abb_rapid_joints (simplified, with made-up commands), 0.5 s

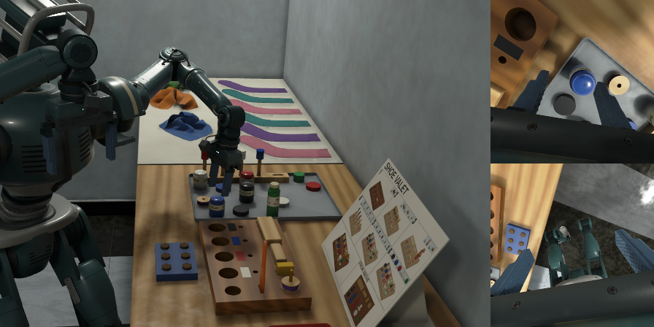R joints 123 30 -83 91 -59 111 -105, 397 -117 398, 0 0 -100, -10 -100 0, 110. L joints 63 117 -77 128 -78 74 -96, 218 442 106, -4 -15 -99, -96 27 0, 62. Torso joints 359. Base. Camera 1328 -725 859, -61 70 -39, 74 67 5
T_ROB_R: MoveAbsJ [122.9,30.3,-82.8,91.4,-59.1,111.4,-105.4], v10, fine, tool0;
T_ROB_R: g_MoveTo 110.0;
T_ROB_L: MoveAbsJ [63.4,117.5,-77.3,128.4,-78.4,74.3,-96.0], v10, fine, tool0;
T_ROB_L: g_MoveTo 61.7;
Set_torso [359.5];
Set_base [0.0,0.0,0.0];

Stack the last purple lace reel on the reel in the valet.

T_ROB_R: MoveAbsJ [122.9,30.1,-82.8,91.3,-59.1,111.4,-105.4], v10, fine, tool0;
T_ROB_L: MoveAbsJ [63.6,131.0,-93.2,128.1,-81.1,66.0,-121.7], v300, fine, tool0;
Set_base [0.0,-0.1,0.0];
